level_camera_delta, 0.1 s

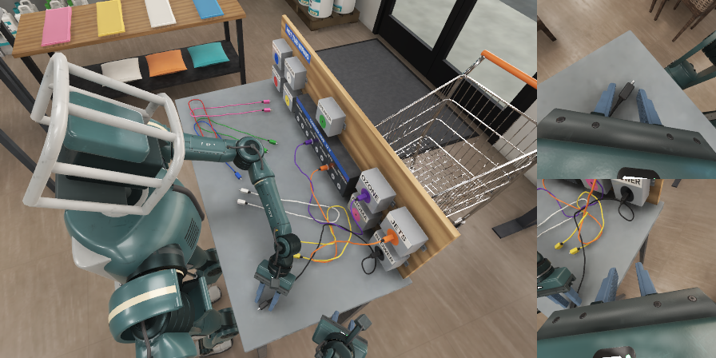R 195 825 143, 33 77 55, 86 0 -50, 32. L -5 965 220, -31 77 -56, -87 1 49, 38. Base. Camera 1824, 0 82 58, 100 -1 0

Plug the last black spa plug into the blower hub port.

R500500500 L499502499500500500500 B500500500
